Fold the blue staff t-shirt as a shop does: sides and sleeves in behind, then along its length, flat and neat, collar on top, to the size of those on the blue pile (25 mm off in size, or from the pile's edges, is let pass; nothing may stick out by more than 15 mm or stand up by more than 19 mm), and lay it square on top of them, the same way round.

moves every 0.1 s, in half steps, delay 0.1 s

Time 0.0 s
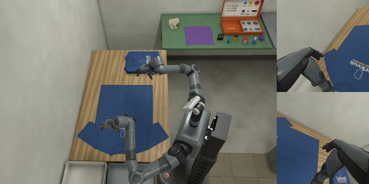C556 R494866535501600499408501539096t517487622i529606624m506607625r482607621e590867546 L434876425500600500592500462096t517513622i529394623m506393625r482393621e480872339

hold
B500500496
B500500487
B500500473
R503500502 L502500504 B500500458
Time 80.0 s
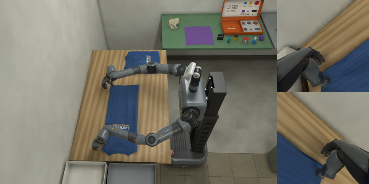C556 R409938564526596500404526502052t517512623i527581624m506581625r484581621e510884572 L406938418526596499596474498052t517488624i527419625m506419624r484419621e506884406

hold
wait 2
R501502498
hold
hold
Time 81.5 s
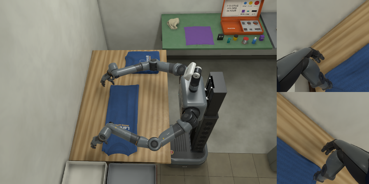C556 R410927564517598500402517502074t517501623i528592624m506592625r483593621e514883581 L407926418517599499599483498075t517499624i528408625m506408624r483408621e510884398

R517450494500500504500 L519450507500500504500
R522450490499500506500 L523450512500500504500
R529452490501500505500 L527450516501500505500
R532450489501500505500 L533450520500500504500
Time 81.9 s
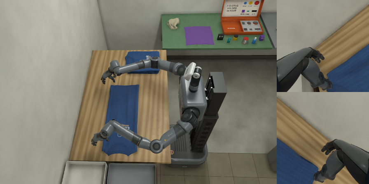C556 R413917562513599500401513502074t517501623i528592625m506592625r483593621e517881586 L410916420513599500599487498075t517499624i528408625m506408624r483408621e513881392

R537450485500500504500 L538452523500500504500
R542450481500500504500 L543452526500500504500
R547452479500500504500 L548454529500500504500
R549454480500500504500 L551454531501502505500
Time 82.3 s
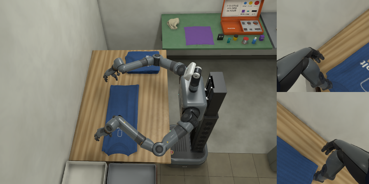C556 R421906559508600500400508502074t517501623i528592625m506592625r483593621e522880592 L418905425509600499600491498075t517499624i528408625m506408624r483407621e517880387

R552458480500500504500 L554458535501502505500
R554458476500500504500e527488525 L554460535500500504500
R554462476500500504500e525484524 L554464535
R553464478 L554466535501500503500
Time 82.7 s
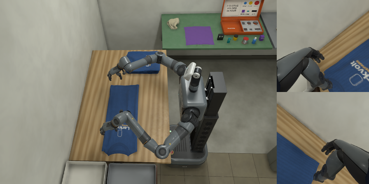C556 R432896554504600500400504502074t517501623i528592625m506592625r483593621e528878598 L429896432504600500600496498075t517499624i528408625m506408624r483407621e521879382

R552468480501500503500 L552472534501500503500
R547472479500498504500 L549472531501500503500
R543476479 L544476528501500503500
R538480483500500500500 L537482524
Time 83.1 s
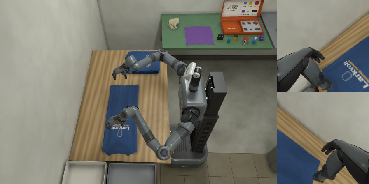C556 R443889550500600500400500502074t517501623i528592625m506592625r483593621e533876602 L440889439501600500600499498075t517499624i528408625m506408624r483407621e523878380

R522488490 L522490513
R507496497500500500500 L507496504
hold
hold
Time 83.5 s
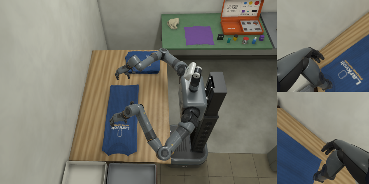C556 R448886547500600500400500502074t517501623i528592625m506592625r483593621e534875603 L446886443500600500600500498075t517499624i528408625m506408624r483407621e523878380

hold
hold
B500500502
B500500506
B500500513
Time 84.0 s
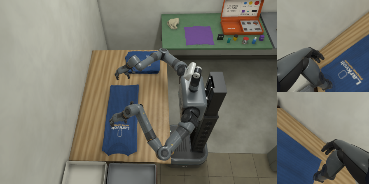C556 R448886547500600500400500502074t517501623i528592625m506592625r483593621e534875603 L445886443501600500600499498075t517499624i528408625m506408624r483407621e523878380

B500500521
R499500497 B500500528
L502500497 B500500534
B500500539
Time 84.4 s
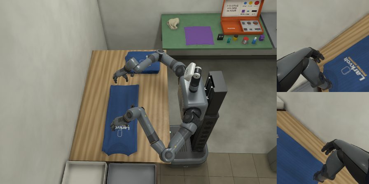C556 R444886537500600500400500495074t517501623i528592625m506592625r483593621e528875600 L449886433501600500600499505075t517499624i528408625m506408624r483407621e529878376

R501500498 L501500498499500502500 B500500544
B500500549
B500500555
L501500498 B500500561
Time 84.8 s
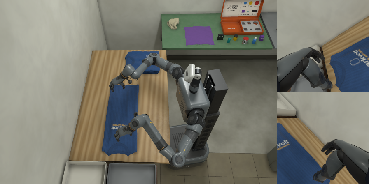C556 R438886516500600500402500481074t517501623i528592625m506592625r483593621e513875590 L458886413500600500598500519075t517499624i528408625m506408624r483407621e545878368

R499498497 B500500565
B500500569
R501500498 B500500573
B500500577
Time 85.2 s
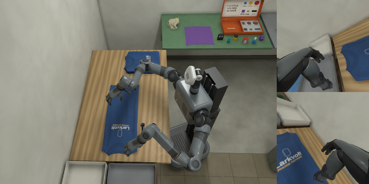C556 R436886484500600500407500462074t517501623i528592625m506592625r483593621e495875572 L475886387500600500593500538075t517499624i528408625m506408624r483407621e569878361

L503500499 B500500580
B500500582
B500500584
B500500585
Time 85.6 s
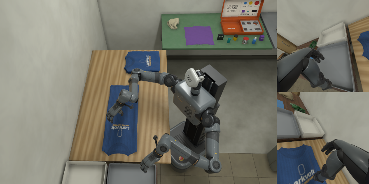C556 R441886447500600500419500441074t517501623i528592625m506592625r483593621e478875547 L503886362500600500581500559075t517499624i528408625m506408624r483407621e599878359

B500500586
B500500586
B500500586
B500500585
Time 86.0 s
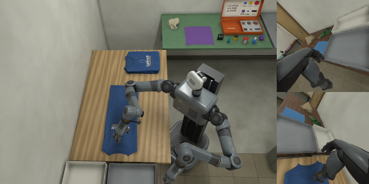C556 R457886409500600500437500423074t517501623i528592625m506592625r483593621e467875515 L538886343500600500563500577075t517499624i528408625m506408624r483407621e632878364

B500500584
B500500582
B500500580
B500500576
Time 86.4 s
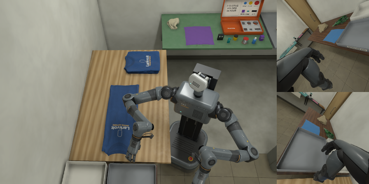C556 R480886377500600500458500409074t517501623i528592625m506592625r483593621e464875483 L575886333500600500542500591075t517499624i528408625m506408624r483407621e661878378

L500498500 B500500573
B500500569
B500500565
B500500559
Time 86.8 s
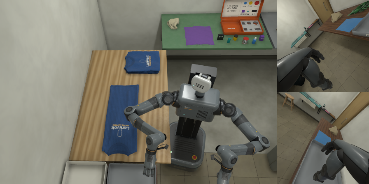C556 R507886355500600500478500402074t517501623i528592625m506592625r483593621e468875454 L609886333500600500521500598075t517499624i528408625m506408624r483407621e684878395

L499500502 B500500554
L497500501 B500500549
B500500544
R497500501 B500500538
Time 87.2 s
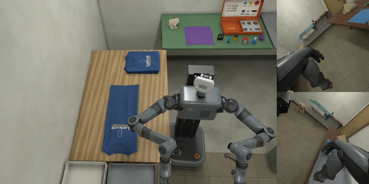C556 R529886343500600500494500400074t517501623i528592625m506592625r483593621e476875434 L633886337500600500506500600075t517499624i528408625m506408624r483407621e698878412

B500500531
B500500525
L497498501 B500500518
R496500502 B500500512
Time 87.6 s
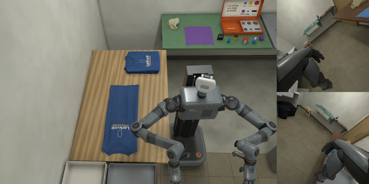C556 R542886338500600500503500400074t517501623i528592625m506592625r483593621e481875422 L647886342500600500497500600075t517499624i528408625m506408624r483407621e705878422

L497500501 B500500505
B495500501
L498500499 B486500500
B474500500
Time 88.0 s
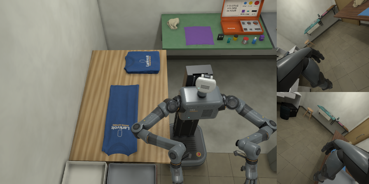C556 R544887338500600500505500400074t517501623i528592625m506592625r483593621e483875421 L649887343500600500495500600075t517499624i528408625m506408624r483407621e706878425

B463500501
B453500501
B446500501
B440500501
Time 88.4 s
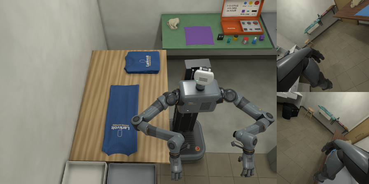C556 R543886356500600500505500400074t517501623i528592625m506592625r483593621e482875435 L648886361500600500495500600075t517499624i528408625m506408624r483407621e706878440

B436500501
B434500502
B435500502
B438500502
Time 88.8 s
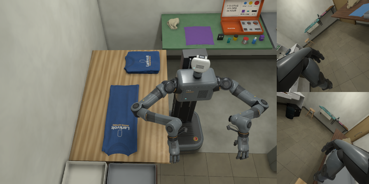C556 R543886384500600500505500400074t517501623i528592625m506592625r483593621e481875462 L647886389500600500495500600075t517499624i528408625m506408624r483407621e705878468

B444500501
B451500501
B459500501
B469500501
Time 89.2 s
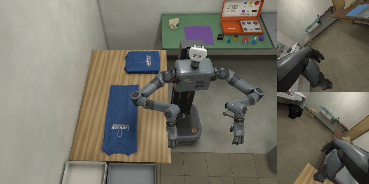C556 R542886407500600500506500400074t517501623i528592625m506592625r483593621e480875487 L647886413500600500494500600075t517499624i528408625m506408624r483407621e704878493

B481500500
B492500499
B499500494
B501500485
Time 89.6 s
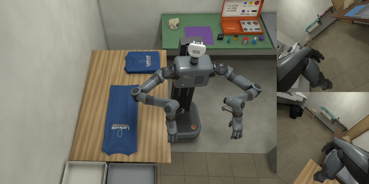C556 R542886415500600500506500400074t517501623i528592625m506592625r483593621e480875496 L646886420500600500494500600075t517499624i528408625m506408624r483407621e703878503

B500500473
R495496504 B500500461
L495496504 B500500452
B500500444
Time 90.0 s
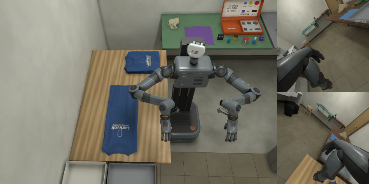C556 R529886419499600500497500400074t517501623i528592625m506592625r483593621e475875503 L634886415500600500503500600075t517499624i528408625m506408624r483407621e699878495

R498502499 L497502498 B500500438
L498500499500502500500 B500500431
B500500426
R498500503 B500500422
